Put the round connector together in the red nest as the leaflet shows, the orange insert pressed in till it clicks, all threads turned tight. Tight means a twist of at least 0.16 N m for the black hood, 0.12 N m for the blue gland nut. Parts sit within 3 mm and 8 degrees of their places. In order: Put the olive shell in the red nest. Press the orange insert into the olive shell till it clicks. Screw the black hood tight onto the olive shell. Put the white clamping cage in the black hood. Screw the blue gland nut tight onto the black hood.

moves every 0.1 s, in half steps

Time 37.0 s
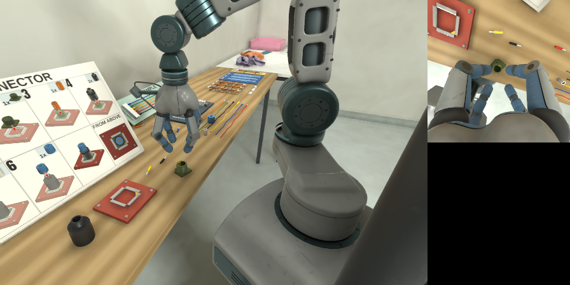C531 R479578385500600500572500569045t500467658i532500657m500532657r468500658e543481377

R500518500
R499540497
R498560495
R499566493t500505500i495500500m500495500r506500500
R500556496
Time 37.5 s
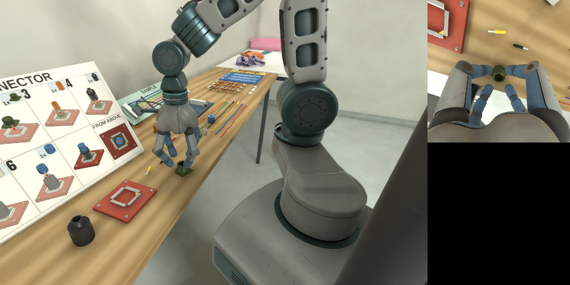C531 R479591384500600500572500569042t500470658i530500657m500530657r470500658e537482378

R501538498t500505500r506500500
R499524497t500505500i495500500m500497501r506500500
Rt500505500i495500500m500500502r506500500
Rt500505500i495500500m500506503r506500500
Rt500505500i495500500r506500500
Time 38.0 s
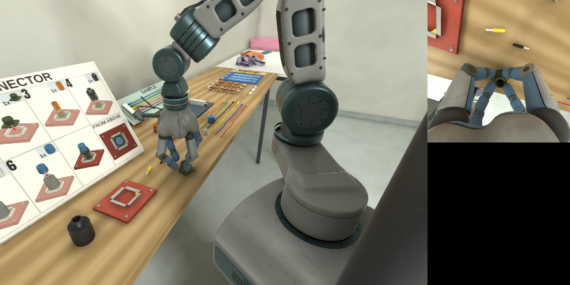C531 R479592384501600502573498569030t500477658i523500657m500527654r477500658e534482377

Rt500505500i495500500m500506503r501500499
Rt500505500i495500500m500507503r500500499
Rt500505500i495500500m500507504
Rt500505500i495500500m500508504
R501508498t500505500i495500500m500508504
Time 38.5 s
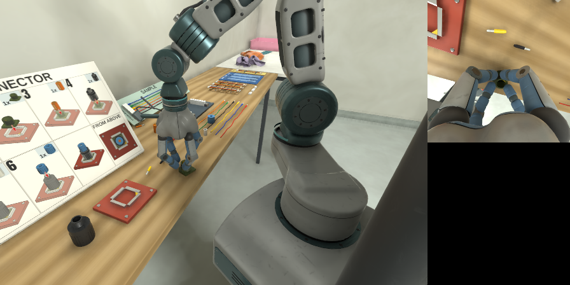C531 R479592384501600501572498569025t500485658i516500657m500529653r477500658e534482377

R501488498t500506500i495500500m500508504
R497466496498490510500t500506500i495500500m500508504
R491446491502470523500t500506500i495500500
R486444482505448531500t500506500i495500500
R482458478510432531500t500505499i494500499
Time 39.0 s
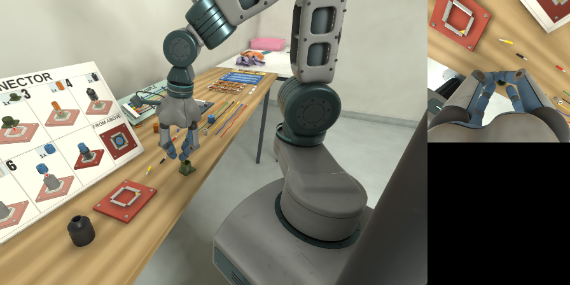C531 R476582381484599502550507586027t500491659i512500659m500537658r478500658e546480376

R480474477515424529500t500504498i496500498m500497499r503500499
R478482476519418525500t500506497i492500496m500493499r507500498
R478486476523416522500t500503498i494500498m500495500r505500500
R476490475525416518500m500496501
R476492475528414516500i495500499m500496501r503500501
